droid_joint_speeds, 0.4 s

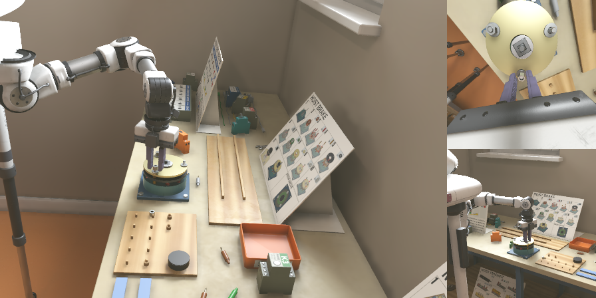R joints -38 104 85 114 76 89 31, 655 -154 103, 0 0 -100, 95 -30 0, 21. Torso joints 608. Base. Camera 692 -1167 684, 13 88 -45, 99 -9 11

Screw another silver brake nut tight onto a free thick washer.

[-0.01, 0.21, 0.13, 0.00, -0.14, -0.19, -2.02, 0.81, 0.000, 0.000, 0.000, 0.000]
